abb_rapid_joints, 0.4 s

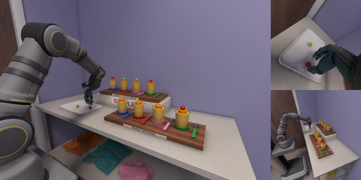R joints -2 24 17 95 34 48 -78, 483 220 47, -1 0 -100, 26 97 -1, 33, tips 13 16 105, 20 62 105, 5 62 105. Torso joints 441. Base. Camera -1 -400 283, 84 50 -21, 52 -86 0
MoveAbsJ [-1.8,23.8,17.0,94.5,33.7,47.6,-78.4], vmax, fine, tool0;
g_MoveTo 32.9;
Set_thumb [12.9,16.4,104.7];
Set_index [20.0,61.6,105.5];
Set_middle [5.2,62.1,105.5];
Set_torso [440.5];
Set_base [0.0,0.0,0.0];

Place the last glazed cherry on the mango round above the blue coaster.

MoveAbsJ [-0.9,24.3,17.6,95.8,35.0,45.9,-80.6], vmax, fine, tool0;
g_MoveTo 29.4;
Set_thumb [12.9,18.4,104.7];
Set_index [20.0,59.7,105.5];
Set_middle [5.2,60.1,105.5];
Set_base [0.0,0.1,0.0];
